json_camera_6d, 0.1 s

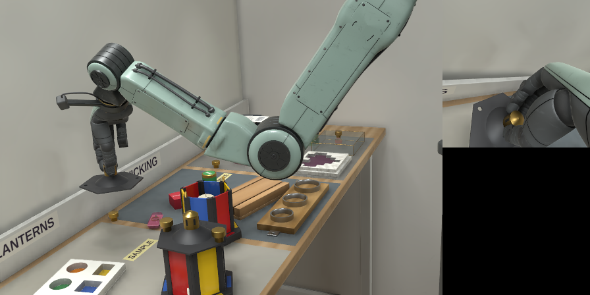R -243 39 1226, 7 95 30, -29 -27 92, 18, tips 20 37 148, 31 74 149, 8 76 150, -14 51 68. Base. Camera 562, -8 -95 -29
{"arm": {"position": [-0.243, 0.039, 1.226], "rotation": [-0.954, 0.150, -0.260, -0.293, -0.265, 0.919], "gripper": 0.018, "thumb": [0.020, 0.037, 0.148], "index": [0.031, 0.074, 0.149], "middle": [0.008, 0.076, 0.150], "ring": [-0.014, 0.051, 0.068]}, "base": [0.000, 0.000, 0.000]}

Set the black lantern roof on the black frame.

{"arm": {"position": [-0.196, 0.032, 1.222], "rotation": [-0.915, 0.179, -0.363, -0.399, -0.246, 0.884], "gripper": 0.004, "thumb": [0.022, 0.061, 0.140], "index": [0.029, 0.064, 0.145], "middle": [0.008, 0.062, 0.144], "ring": [-0.014, 0.052, 0.068]}, "base": [0.000, 0.000, 0.000]}
